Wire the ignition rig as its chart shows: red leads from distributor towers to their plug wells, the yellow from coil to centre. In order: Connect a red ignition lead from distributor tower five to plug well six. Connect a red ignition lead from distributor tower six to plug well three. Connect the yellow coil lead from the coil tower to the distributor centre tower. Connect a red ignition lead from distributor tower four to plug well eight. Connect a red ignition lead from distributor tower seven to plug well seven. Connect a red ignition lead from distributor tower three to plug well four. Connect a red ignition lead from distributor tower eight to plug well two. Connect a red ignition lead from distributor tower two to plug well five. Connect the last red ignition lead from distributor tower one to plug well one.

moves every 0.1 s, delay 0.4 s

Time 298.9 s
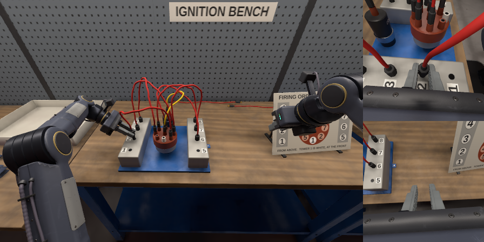C537 R578579345502581558600496502023e586546235 L447619382578563499499500400019e424566308

hold
hold
hold
L500499499500492500503
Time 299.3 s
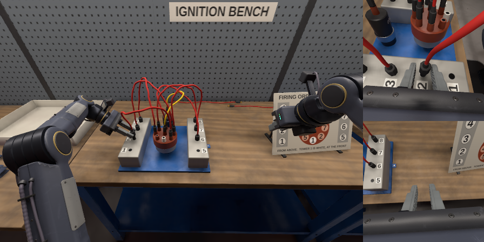C537 R578579345502581558600496502023e586546235 L446619382577563500500500400028e424566308

L500499499500484500500
L500497498500480500500
L500498499500480500500
L500499500500479500500
L499499500500479500500
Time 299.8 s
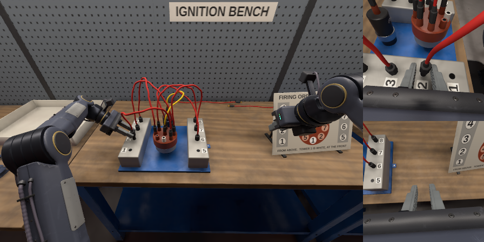C537 R578579345502581558600496502023e586546234 L446619382577563503504500400028e424565307

L500498499501479500500
L500498499501480500500
L500498499500479500500
L499498499500480501500
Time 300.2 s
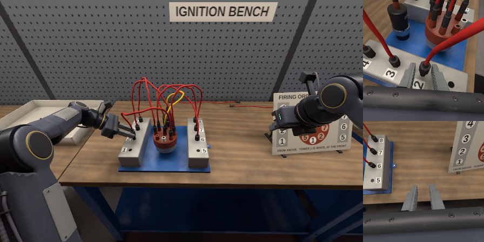C537 R578579345502581558600496502023e586546235 L446619382573563525533500405031e424556296

L500498499500480501500
L500498499500480500500
L500499500500480500500
L499499500500479500500
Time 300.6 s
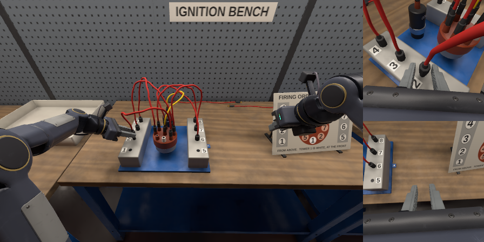C537 R578579345502581558600496502023e586546235 L446618382563563546559500420031e426549286

L500498499500480500500
L500498499500479500500
L499499499500479500500
L499499499500480500500
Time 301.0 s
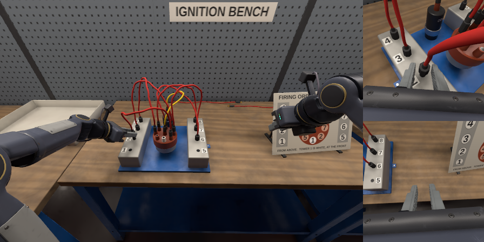C537 R578579345502581558600496502023e586546235 L446618382546563562580500440031e428545277

L500499499500480500500
L501499500500480500500
L500499500500480500500
L500498499500480500500
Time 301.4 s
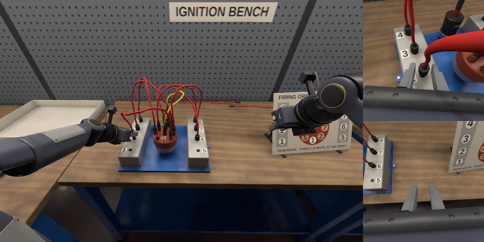C537 R578579346502581558600496502023e586546235 L446618382526563573594500466031e430543271

L499497499500487500500
L500498499501494500500
hold
hold
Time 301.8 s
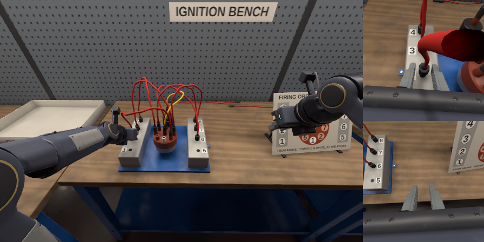C537 R578579346502581558600496502023e586546235 L446618383504564577600500494031e445540270

L499499499500500501469
hold
hold
hold
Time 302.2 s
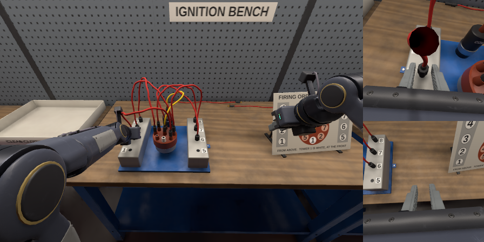C537 R578579346502581558600496502023e586546235 L446617383495563577600500507031e456539271

hold
hold
L500500499500501499500
L500500499499507499500
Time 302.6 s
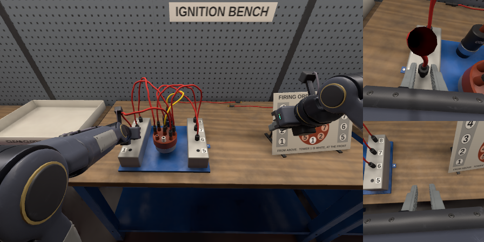C537 R578579346502581558600496502023e586546235 L445617383494563577600501507021e457539271

L500501499499514500500e457501499
L500501499500519500500
L500500499500520500500e451506499
L500499499500519500500
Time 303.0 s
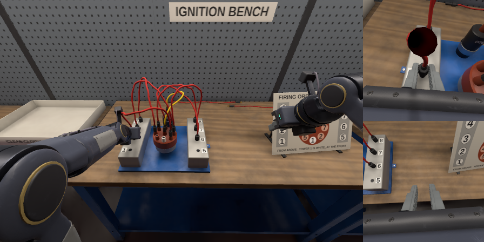C537 R578579346502581558600496502023e586546235 L445617383495563577600500506020e456539271

L500498499500519500500
L500498499500519500500
L500499499500520500500
L500499499501520501500
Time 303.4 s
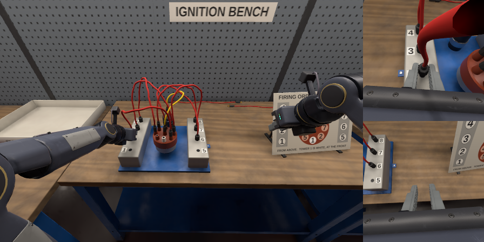C537 R578579346502581558600496502023e586546235 L446618383513564576598500483020e437541270

L500499499501519501500
L500499499501519500500
L500499499500519500500
L500500499500519500500
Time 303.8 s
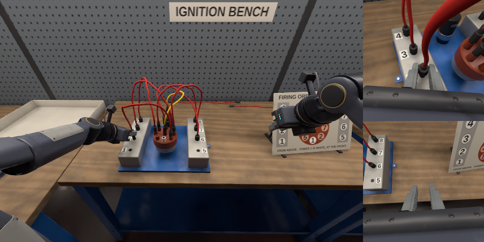C537 R578579346502581558600496502023e586546235 L446617383534564569590499456020e428544273

L500500499500519501500
L500500499501519501500
L500500499501519500500
L500500499500518500500e499512524
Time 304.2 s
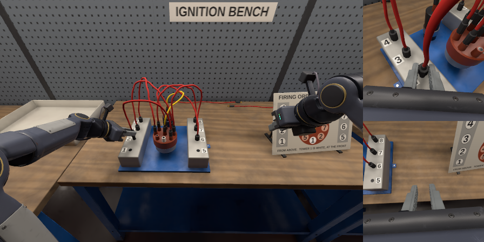C537 R578579346502581558600496502023e586546235 L446617382552563557574500433020e426546279

L500500499500519500500
L500500499500519501500
L500500499500518500500
L500500499501519500500
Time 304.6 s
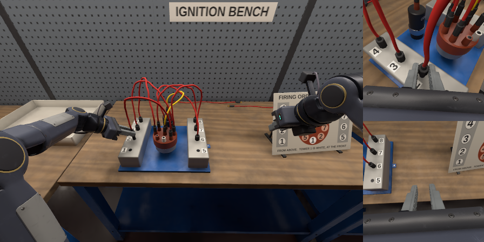C537 R578579345502581558600496502023e586546235 L446617382568563538549500413020e424552290

L500500499501519500500
L500500499500519501500
L500500499500518501500
L499500499500512500500
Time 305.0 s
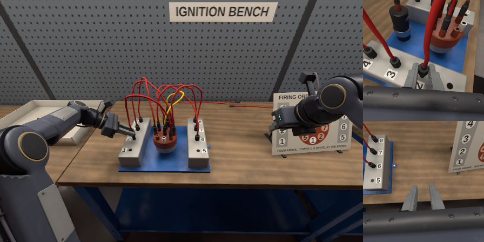C537 R578579345502581558600496502023e586546235 L446617382575563521527500404020e423557297

hold
hold
hold
hold
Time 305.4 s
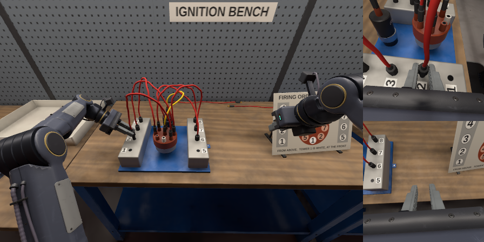C537 R578579345502581558600496502023e586546235 L446617382577564500500500400020e422566307

hold
hold
L500500499501500501500
L500501499
L500503499500500501500
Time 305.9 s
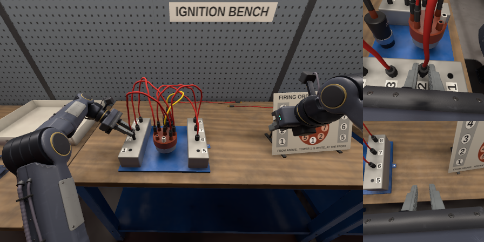C537 R578579345502581558600496502023e586546235 L446617382578563497496500400020e422568309

L500505500
L500507500
L500509499
L500509499
L500508499
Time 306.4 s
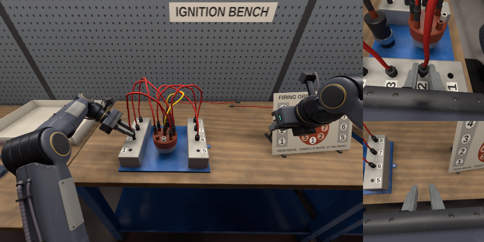C537 R578579345502581558600496502023e586546235 L446618382577563497496500400020e422567309

L500510500
L500512500
L500514500
L500515499
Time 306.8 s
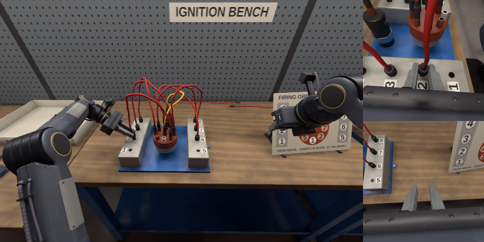C537 R578579345502581558600496502023e586546235 L446619382577563497496501400020e422568309

L499516499
L499513499
L499513499
L499513499
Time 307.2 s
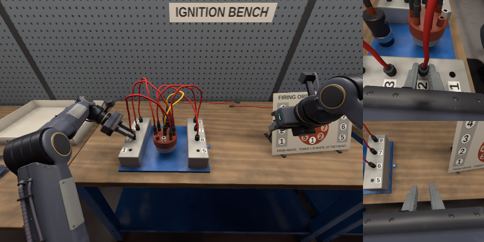C536 R578579346502581558600496502023e586546235 L446621382578563497496501400020e421568310

hold
L499507499
L499506499
L499504499
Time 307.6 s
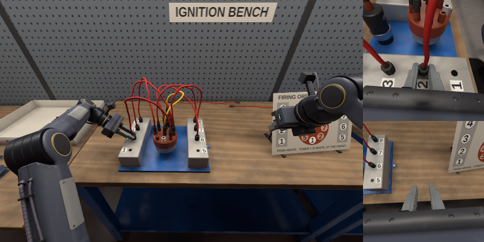C537 R578579346502581558600496502023e586546235 L446624382578563497496501400020e421569310

L499502499
L499500499
L499498499
L499497499
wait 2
L499497499500500500510
L499497499500500500509
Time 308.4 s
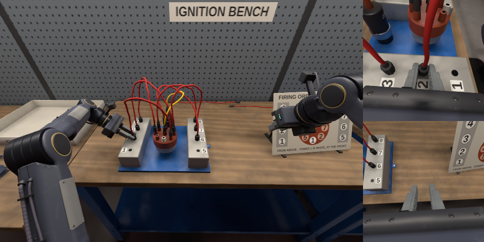C537 R578579345502581558600496502023e586546235 L447624382577563497496500400020e421569310

hold
hold
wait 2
L498497499
L494492499
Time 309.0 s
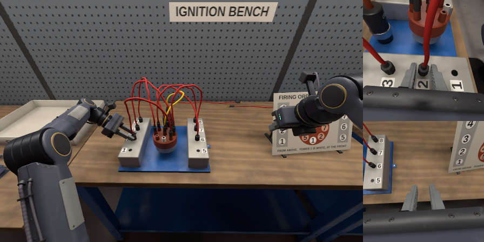C537 R578579345502581558600496502023e586546234 L446623382577564497496500400030e421568309

L488485500
L481476500
L476470500
L475469501
R502501501500499499500 L476471500
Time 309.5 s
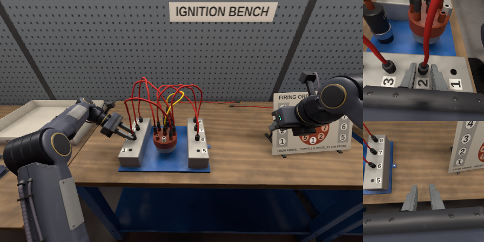C537 R578579345502581558600496502023e586546234 L445621382577564497496500400029e421569310

R507504505499497498500 L479475498
R514507509498494495500 L485485495
R520510512497490492500 L493498492
R523510513496487489538 L500509489
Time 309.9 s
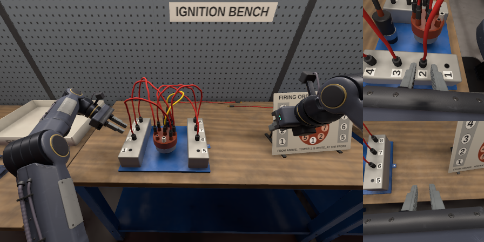C537 R578579345502581558600496502023e586546235 L436611382577564497496500400029e419571311

R522508511494487488500 L503514486e503483487
R519507509493487487500 L504516486
R517507507493487486500 L503514488
R516508507493488486500 L502512491
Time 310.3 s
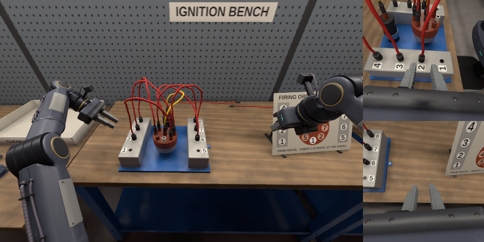C537 R583582349503583556599489511023e586545238 L430605381577564497496500400029e416574311

R515508508493489486500 L501508492
R515509509492489486500 L501506494
R515510509492489486500 L501503496
R516511510492489487500 L500502497
